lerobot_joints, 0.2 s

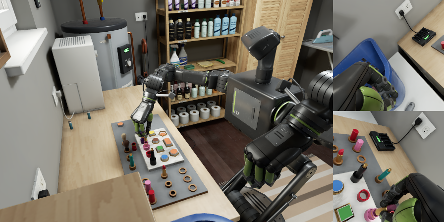R joints 97 43 -81 102 79 -69 30, 555 -117 110, 0 0 -100, 86 51 0, 5, tips 15 35 124, 23 54 125, 6 58 125, -10 43 56, -22 42 51. L joints 132 69 -87 84 97 -95 6, 478 420 305, 0 1 -100, -98 19 0, 0, tips 15 -41 123, 24 -49 125, 6 -50 125, -10 -41 61, -22 -40 55. Torso joints 338. Camera 786 659 674, -34 -80 -49, -91 41 -3
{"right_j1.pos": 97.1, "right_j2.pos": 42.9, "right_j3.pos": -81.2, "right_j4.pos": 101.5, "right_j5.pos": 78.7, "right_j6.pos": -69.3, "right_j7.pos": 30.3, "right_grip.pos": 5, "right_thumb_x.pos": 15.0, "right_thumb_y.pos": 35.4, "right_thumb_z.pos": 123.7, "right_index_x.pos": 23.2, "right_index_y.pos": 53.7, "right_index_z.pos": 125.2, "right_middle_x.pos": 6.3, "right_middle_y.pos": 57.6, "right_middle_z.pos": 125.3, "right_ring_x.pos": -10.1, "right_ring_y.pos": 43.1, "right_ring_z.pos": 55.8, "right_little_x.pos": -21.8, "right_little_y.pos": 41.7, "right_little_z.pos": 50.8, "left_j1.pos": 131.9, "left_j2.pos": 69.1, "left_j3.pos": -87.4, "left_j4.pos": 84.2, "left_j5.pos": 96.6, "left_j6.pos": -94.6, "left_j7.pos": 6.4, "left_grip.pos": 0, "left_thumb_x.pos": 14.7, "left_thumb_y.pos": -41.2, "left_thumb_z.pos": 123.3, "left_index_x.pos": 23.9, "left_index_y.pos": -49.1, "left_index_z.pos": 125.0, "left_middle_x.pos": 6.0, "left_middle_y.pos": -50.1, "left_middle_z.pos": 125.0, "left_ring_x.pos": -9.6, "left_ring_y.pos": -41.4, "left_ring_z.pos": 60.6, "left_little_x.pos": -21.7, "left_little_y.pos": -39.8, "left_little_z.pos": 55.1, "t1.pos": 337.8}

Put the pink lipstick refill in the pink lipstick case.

{"right_j1.pos": 96.6, "right_j2.pos": 42.9, "right_j3.pos": -82.2, "right_j4.pos": 103.4, "right_j5.pos": 75.4, "right_j6.pos": -69.0, "right_j7.pos": 32.0, "right_grip.pos": 0, "right_thumb_x.pos": 15.4, "right_thumb_y.pos": 45.8, "right_thumb_z.pos": 120.5, "right_index_x.pos": 22.2, "right_index_y.pos": 49.0, "right_index_z.pos": 123.3, "right_middle_x.pos": 6.0, "right_middle_y.pos": 51.5, "right_middle_z.pos": 122.8, "right_ring_x.pos": -10.2, "right_ring_y.pos": 43.4, "right_ring_z.pos": 55.6, "right_little_x.pos": -21.4, "right_little_y.pos": 41.7, "right_little_z.pos": 50.7, "left_j1.pos": 131.9, "left_j2.pos": 69.1, "left_j3.pos": -87.4, "left_j4.pos": 84.2, "left_j5.pos": 96.6, "left_j6.pos": -94.6, "left_j7.pos": 6.4, "left_grip.pos": 0, "left_thumb_x.pos": 16.1, "left_thumb_y.pos": -43.7, "left_thumb_z.pos": 122.5, "left_index_x.pos": 23.3, "left_index_y.pos": -48.5, "left_index_z.pos": 124.4, "left_middle_x.pos": 5.7, "left_middle_y.pos": -48.8, "left_middle_z.pos": 124.2, "left_ring_x.pos": -9.7, "left_ring_y.pos": -41.5, "left_ring_z.pos": 60.6, "left_little_x.pos": -21.2, "left_little_y.pos": -40.3, "left_little_z.pos": 54.7, "t1.pos": 337.8}
